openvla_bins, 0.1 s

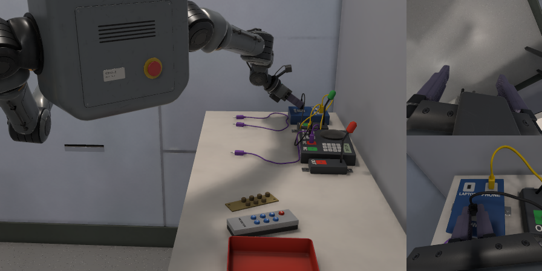R 378 -129 1957, 79 50 34, 18 34 -92, 15. L -476 -62 1668, 1 94 35, 81 -21 55, 94. Base. Camera 1416, -1 -94 -35

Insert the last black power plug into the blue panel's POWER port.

129 128 129 128 128 128 21 128 128 128 128 128 128 255 128 128 128
